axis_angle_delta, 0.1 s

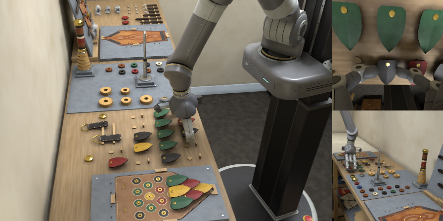R 410 14 16, -16 -1 -99, -21 -98 5, 34, tips 0 -31 157, 30 120 161, 0 27 160, -30 117 163. Base. Camera 864 953 861, -30 -75 -59, -93 36 2

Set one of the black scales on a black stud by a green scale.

position: 0.0 0.0 0.2; gripper: 3.0; thumb: 0.0 0.1 0.0; index: 0.0 -0.3 0.3; middle: 0.0 -0.2 0.0; ring: 0.0 0.3 -0.3
base: 0.0 0.0 0.0
